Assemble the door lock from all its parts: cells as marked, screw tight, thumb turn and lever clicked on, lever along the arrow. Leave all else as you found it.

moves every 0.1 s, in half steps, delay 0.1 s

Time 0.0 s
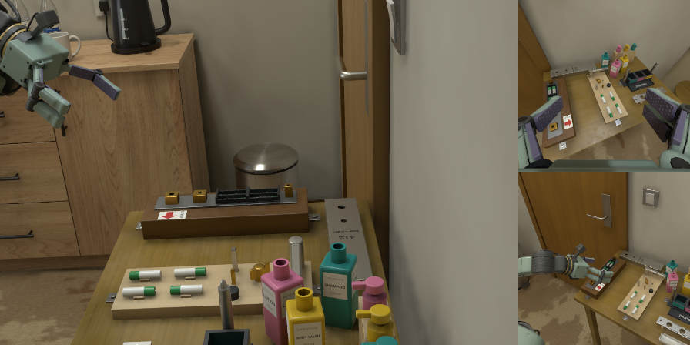C524 R434581498574555462459492409120e363589597

hold
B503497500
B511490500
B522481500
B533473500
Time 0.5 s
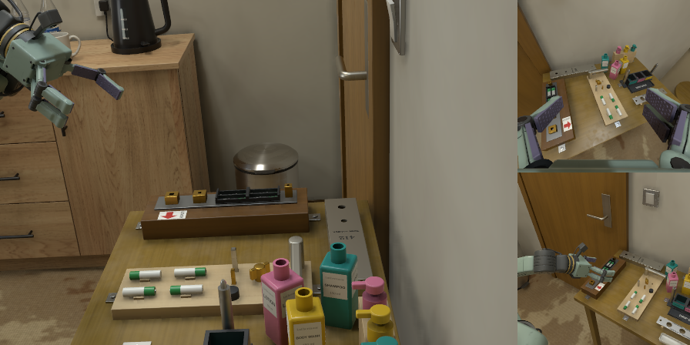C524 R437581496574555462459491409120e365589596

B540467500
B543464500
B542464500
B537469500
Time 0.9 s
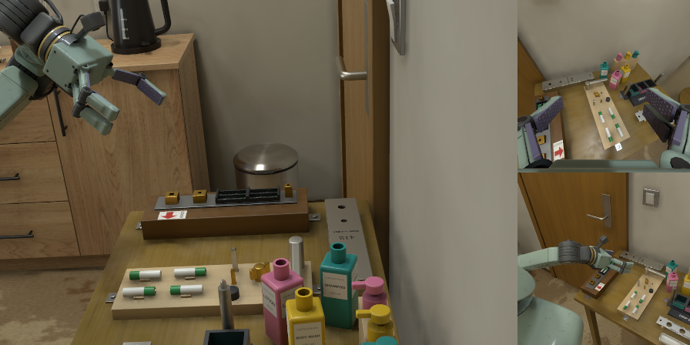C524 R456582486574555462459491409120e383589587

B529476500
B519484500
hold
hold
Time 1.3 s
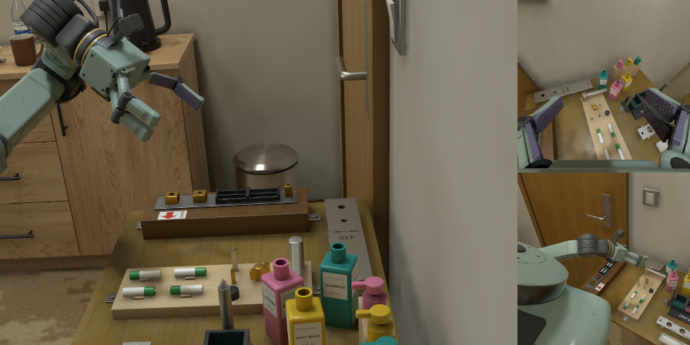C524 R470582478574556462459492409120e398589579

hold
hold
hold
hold
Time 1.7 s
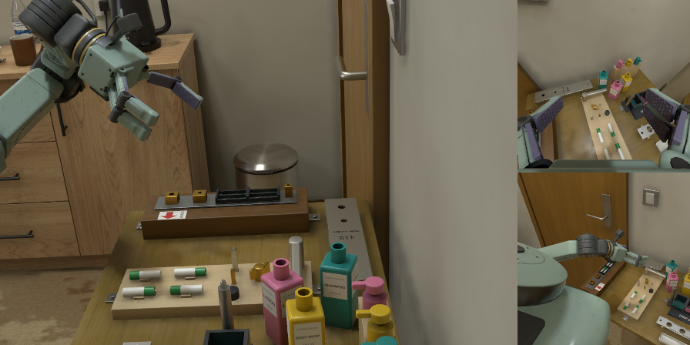C524 R469581479574555462459492409120e398589579

hold
R502512500502496504460
R504524501505492509460
R506540501510486517460
R508554501513480525460
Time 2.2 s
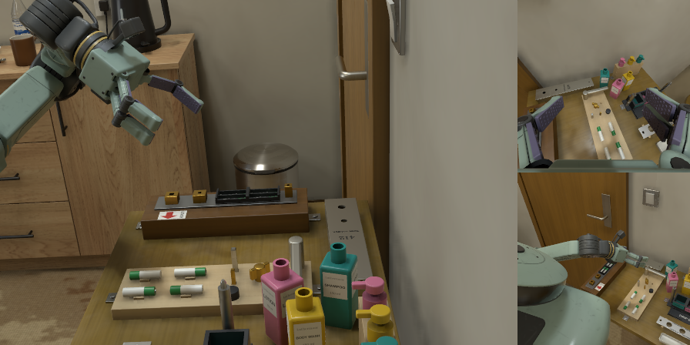C524 R469584479573558465462492408117e398587578

R510564501516476528460
R508566501514476528460
R508564503512476529460
R508562503510476529460e550474467
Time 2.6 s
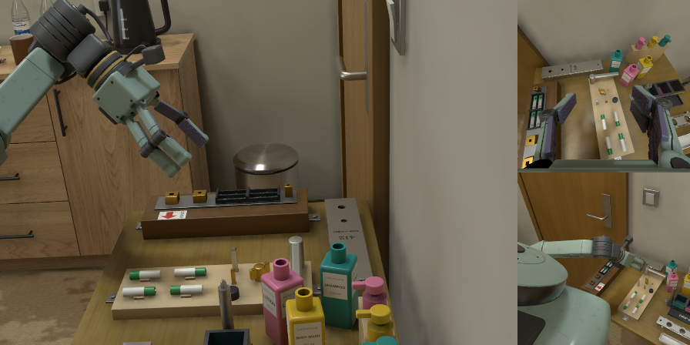C524 R471596479565574483478496402083e403575573

R506550501507480523460e557504475
R504538499504486518460e544506480
R502524500503492512462e525500487
R502512500503494506500e511492491
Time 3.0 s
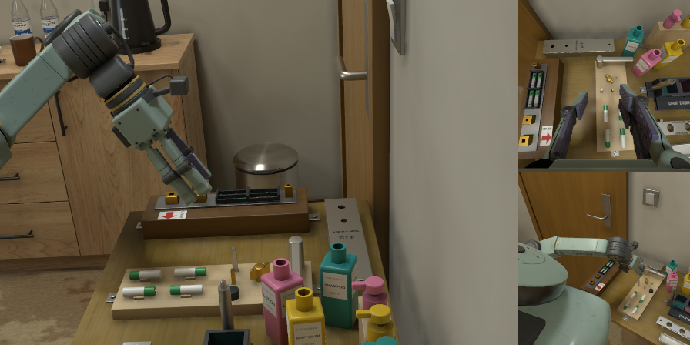C524 R472608480553585496493499400047e413572567

R502506500
R500502500500500502500
hold
hold
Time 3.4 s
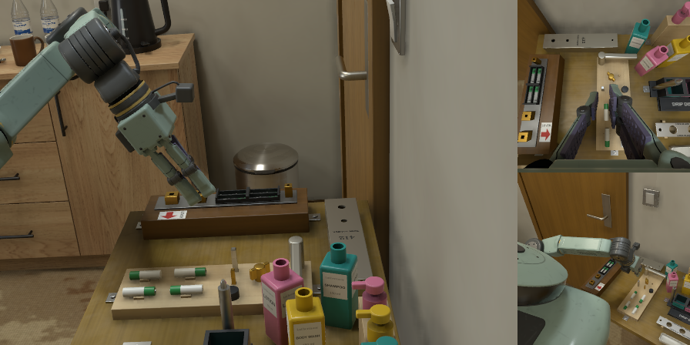C524 R473609480550587498496500400018e414571565

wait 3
R498508498501500504500
R494520499500500512500
R490536497501500522500
R488548498502498530500
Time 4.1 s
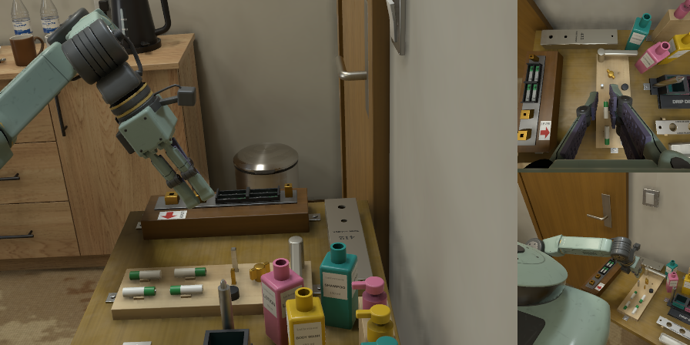C524 R472611479546589498496500400018e415572565

R485556496501498536500
R483558494501500536500
R483556494500500534500
R483554496500500534500
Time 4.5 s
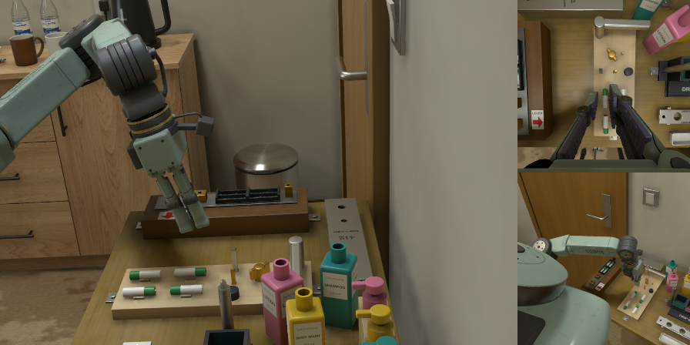C524 R469622479524597499496500400018e421574562

R488542498502500528500
R492530497501500520500
R494520497500500512500
R498512498501500506500
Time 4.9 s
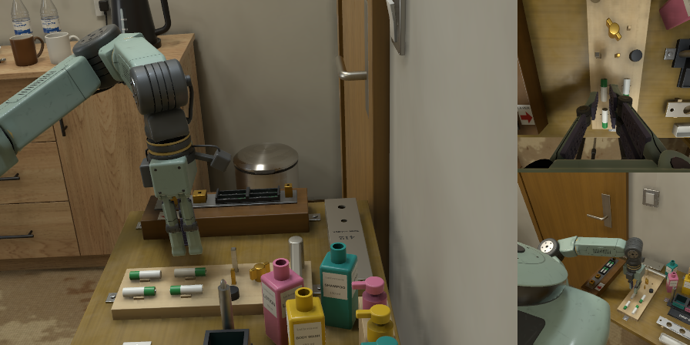C524 R466632478503600500496500400018e427579560

hold
hold
hold
hold
hold
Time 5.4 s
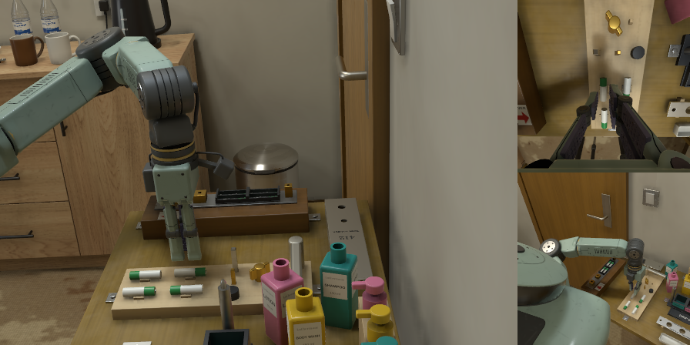C524 R466633478500600500496500400018e428579559

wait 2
R500512502
R500526502
R500534502
R500534500
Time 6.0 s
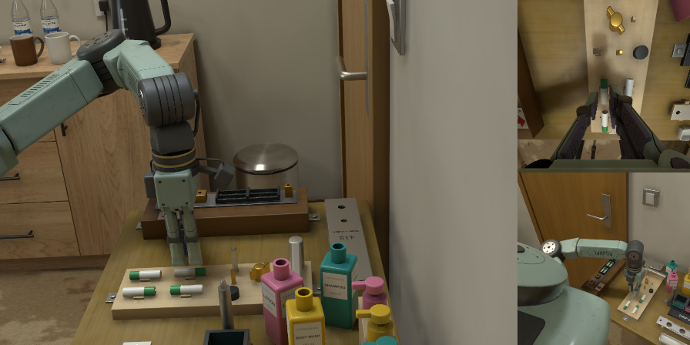C524 R466637478500600500496500400018e428580560

R500528500e504520503
R500518500498500500490
R500510500
R500506500500500500500
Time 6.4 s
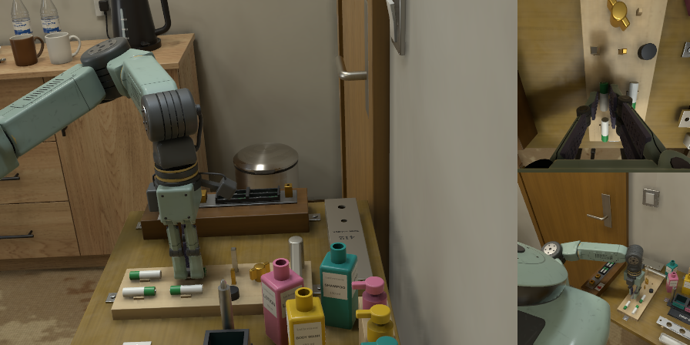C524 R466642478500600500497500400017e428584560

hold
hold
hold
hold
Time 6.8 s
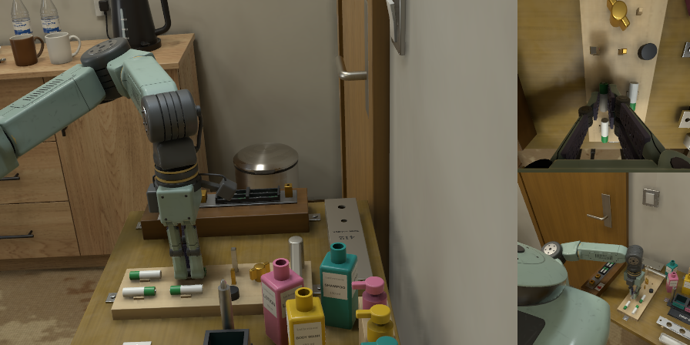C524 R466642478500600500496500400013e429584560

R500502502500500500504
hold
hold
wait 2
R500488502
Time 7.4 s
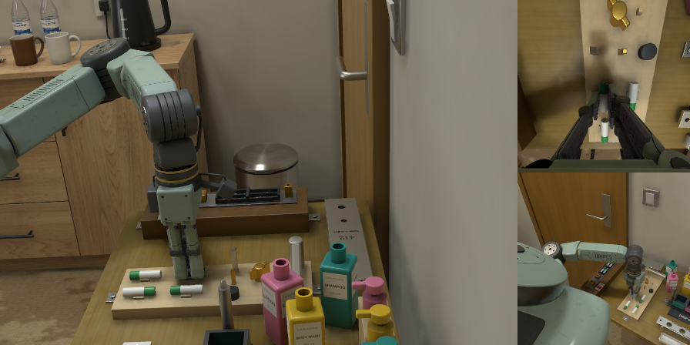C524 R466642478500600499497499400013e428584560

R500472502
R502450504
R505436511
R521444542
